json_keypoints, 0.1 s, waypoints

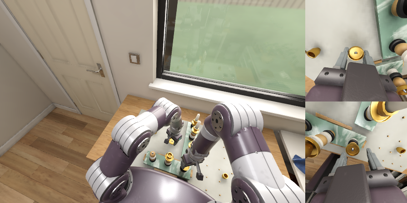R 283 -99 145, -1 0 -100, 52 -85 0, 63. L 433 18 61, 0 0 -100, -53 -85 1, 47. Base. Camera 19 25 901, 64 22 -74, 32 -95 0
{"right": {"points": [283.6, -99.0, 264.9, 261.0, -63.4, 145.0, 304.6, -134.6, 144.7]}, "left": {"points": [433.8, 18.3, 180.7, 415.3, -10.6, 60.8, 451.2, 46.2, 60.5]}, "base": [0.0, 0.0, 0.000]}

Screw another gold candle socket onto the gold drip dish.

{"right": {"points": [287.3, -131.7, 280.7, 259.3, -100.2, 160.9, 313.8, -163.4, 160.6]}, "left": {"points": [403.5, 37.6, 215.7, 386.7, 14.1, 95.8, 418.2, 62.0, 95.7]}, "base": [1.0, -0.4, 0.000]}
